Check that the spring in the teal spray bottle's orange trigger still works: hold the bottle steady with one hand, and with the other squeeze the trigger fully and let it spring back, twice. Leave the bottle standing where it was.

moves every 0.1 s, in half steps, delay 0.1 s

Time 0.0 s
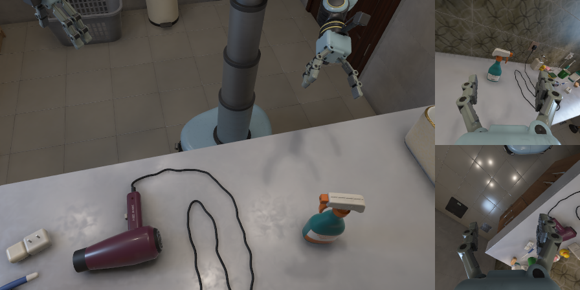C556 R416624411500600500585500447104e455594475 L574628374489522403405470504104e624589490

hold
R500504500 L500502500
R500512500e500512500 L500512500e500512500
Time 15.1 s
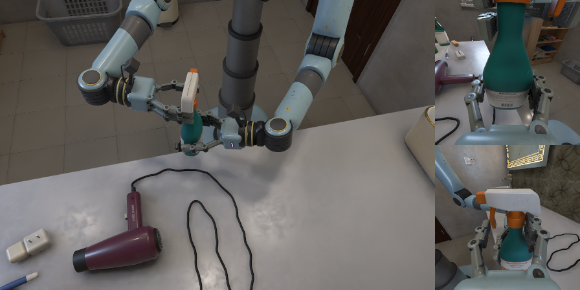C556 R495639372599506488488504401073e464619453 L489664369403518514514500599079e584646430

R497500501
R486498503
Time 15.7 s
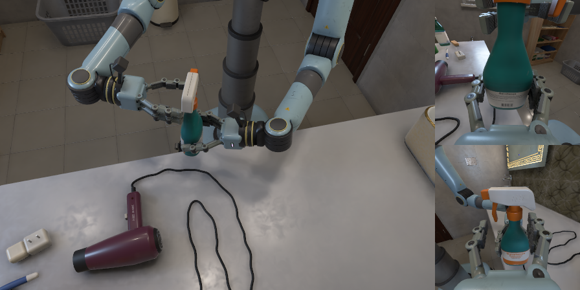C556 R488639373599506488488505401076e460617452 L489664369403518514514500599079e584646430

R435494510 L525504465497480501500
R443494507 L539508447497470501500
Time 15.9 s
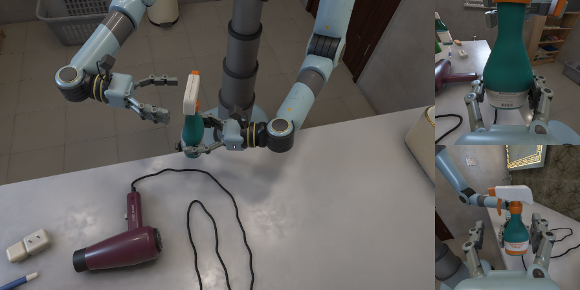C556 R481638374599506488488505401093e456615452 L491664367402518510510500599079e585646430

R456494507 L550512438497466501500
R476496505 L555510436497464501500
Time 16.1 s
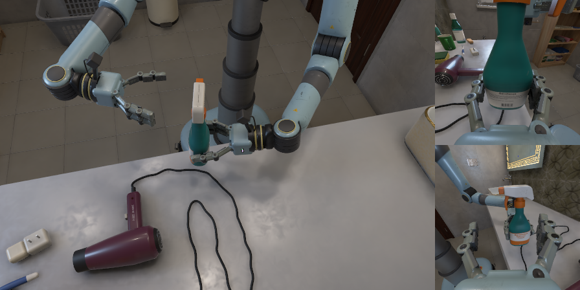C556 R475638375599506488488505401104e451611451 L495665361402518499499501600079e589646431

L557510435497462501500
L559506436499462502500
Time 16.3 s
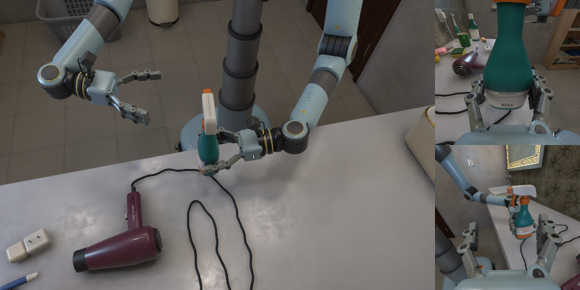C556 R473638375599506488488505401104e449609450 L501667354403517486486502599079e594645431

L560506439499462502500
L560504439498462499500
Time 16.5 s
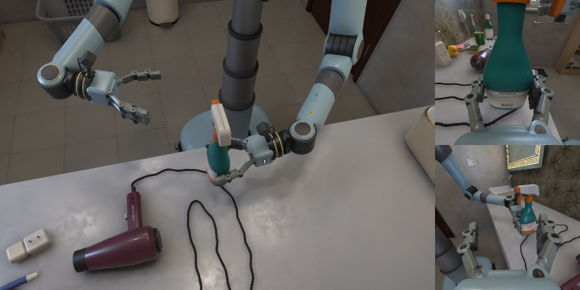C556 R473638375599506488488505401104e448608450 L507668347405517473473501596079e598645432

L563504442498462499500
L565502443497460501500
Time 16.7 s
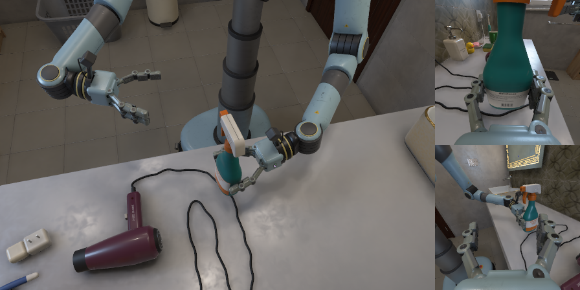C556 R473638375599506488488505401104e449608450 L514668340410517460460502591079e601644433

L568506446499460502500
L569504449500462500500
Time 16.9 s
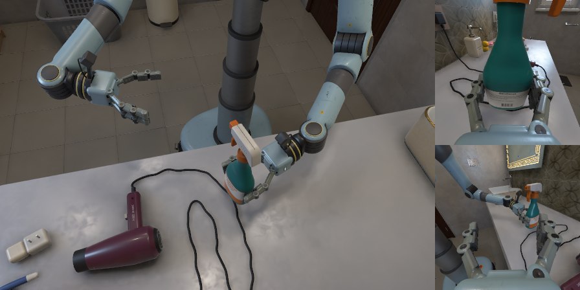C556 R473638375599506488488505401104e449608450 L521669334416516447447502585079e605644433

L570504451500462500500
L571500454498462499500
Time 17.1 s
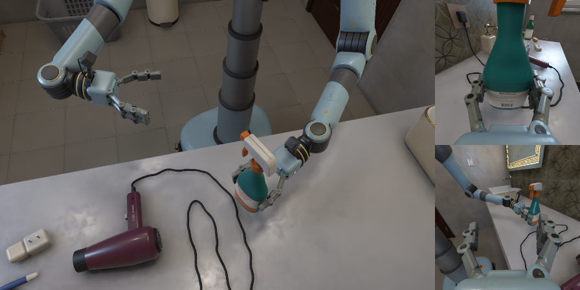C556 R473638375599506488488505401104e449608450 L528670329424516437436501577079e607643434

L573502459498462499500
L575500462500462500500
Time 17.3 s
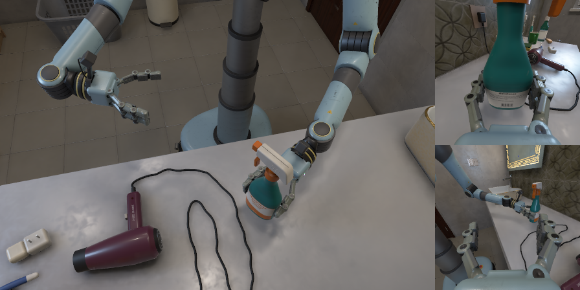C556 R473638375599506488488505401104e449608450 L536670324433516427426501568079e609643435

L576500464500460500500
L574498468500460500500
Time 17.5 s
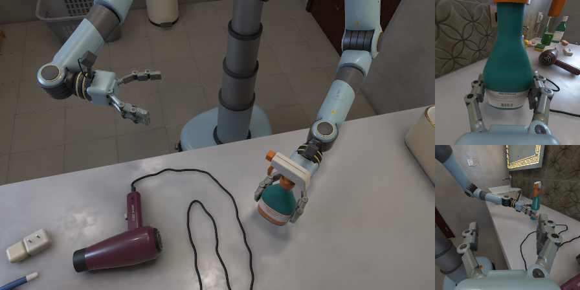C556 R473638375599506488488505401104e449608450 L543671320444516419418501557079e611642435

L574498473500462500500
L575496475501462498500
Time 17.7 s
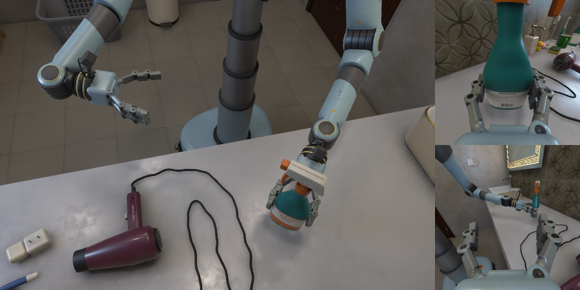C556 R473638375599506488488505401104e449608450 L551671317456516412410500545079e612642436

L576496480501462498500
L572494483501462498500
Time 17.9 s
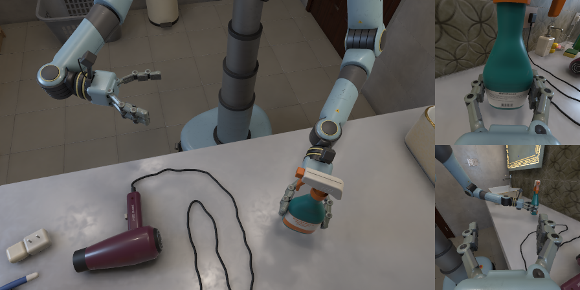C556 R473638375599506488488505401104e449608450 L559671314469517407405500532079e613641436

L569498485500462500500
L558520490500468500500
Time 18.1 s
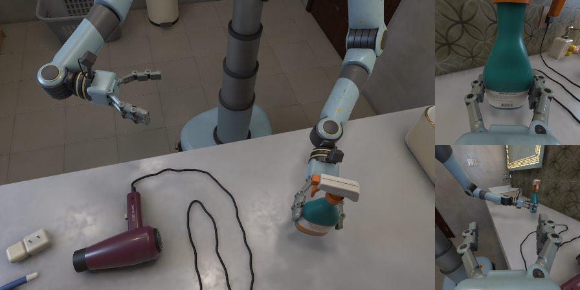C556 R473638375599506488488505401104e449608450 L567671312481518403402500519079e614641436

L544542493498476499500
L523552497
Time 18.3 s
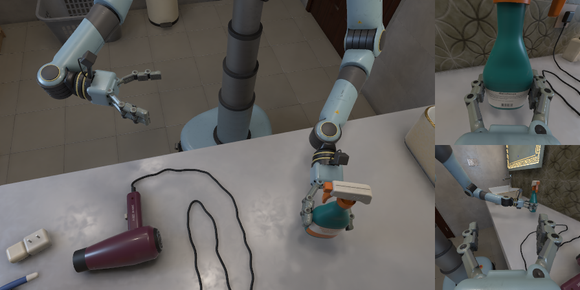C556 R473638375599506488488505401104e449608450 L573674311492518402400500508079e613642436

L504548502500496500500
L496538505
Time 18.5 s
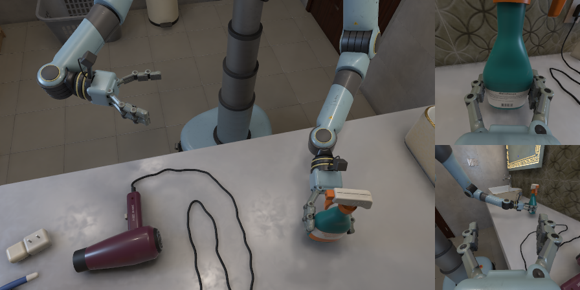C556 R473638375599506488488505401104e449608450 L575680311495517402400500505079e610643435

L495526507502502501500
L498512506
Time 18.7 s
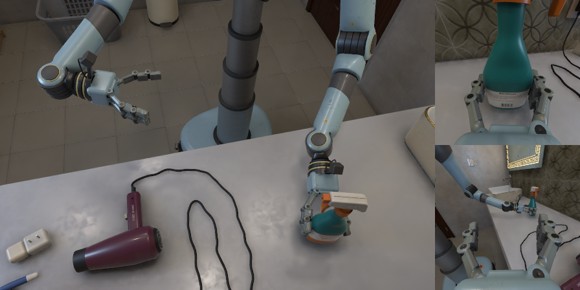C556 R473638375599506488488505401104e449608450 L574684311495518402400500505079e607643435

hold
hold
